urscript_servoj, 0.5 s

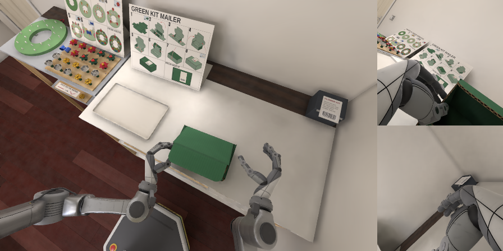R joints 3 38 -23 103 -31 -18 147, 651 -280 147, 66 71 -23, 74 -67 7, 79, tips 11 3 134, 25 99 136, 6 98 135, -12 99 131. L joints 12 12 -63 93 -75 -76 163, 545 -9 103, 89 -42 -20, -46 -85 -27, 5, tips 17 -42 133, 24 -64 135, 7 -62 134, -11 -60 131. Torso joints 812. Base. Camera 423 -171 728, 35 23 -91, 46 -89 -4
servoj([0.0438, 0.6640, -0.3978, 1.7994, -0.5495, -0.3196, 2.5660]) # right
rq_move(60) # right
set_thumb([0.011, 0.003, 0.134]) # right
set_index([0.025, 0.099, 0.136]) # right
set_middle([0.006, 0.098, 0.135]) # right
set_ring([-0.012, 0.099, 0.131]) # right
servoj([0.2095, 0.2130, -1.1016, 1.6296, -1.3054, -1.3220, 2.8457]) # left
rq_move(243) # left
set_thumb([0.017, -0.042, 0.133]) # left
set_index([0.024, -0.064, 0.135]) # left
set_middle([0.007, -0.062, 0.134]) # left
set_ring([-0.011, -0.060, 0.131]) # left
set_torso([0.812])
set_base([0.000, 0.000, 0.0000])

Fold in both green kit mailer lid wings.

servoj([0.2301, 0.6312, -0.4813, 1.6615, -0.3886, -0.3267, 2.5192]) # right
rq_move(0) # right
set_thumb([0.008, -0.016, 0.130]) # right
set_index([0.025, 0.118, 0.131]) # right
set_middle([0.006, 0.119, 0.132]) # right
set_ring([-0.012, 0.119, 0.129]) # right
servoj([0.2088, 0.2145, -1.1030, 1.6302, -1.3056, -1.3208, 2.8452]) # left
rq_move(255) # left
set_thumb([0.019, -0.044, 0.132]) # left
set_index([0.024, -0.061, 0.134]) # left
set_ring([-0.011, -0.060, 0.130]) # left
set_base([0.000, 0.000, 0.0005])
